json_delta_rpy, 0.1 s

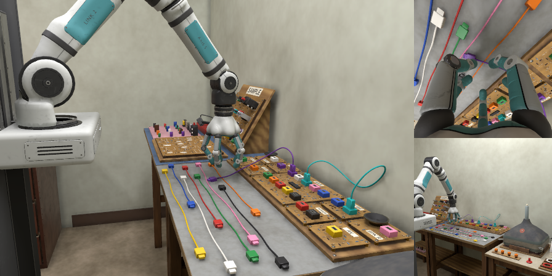R 542 111 64, -1 0 -100, 95 -32 0, 73, tips 0 -31 146, 30 -10 146, 30 42 146, -30 42 146, -30 -10 146. Base. Camera 237 -888 373, 24 95 -22, 97 -24 0

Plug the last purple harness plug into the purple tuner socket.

{"arm": {"rotation": {"roll": 0.0, "pitch": 0.2, "yaw": 0.0}, "grip": 0.38, "middle": {"middle_x": -2.0, "middle_y": -2.3, "middle_z": 0.0}, "ring": {"ring_x": 2.0, "ring_y": -2.4, "ring_z": 0.0}}}
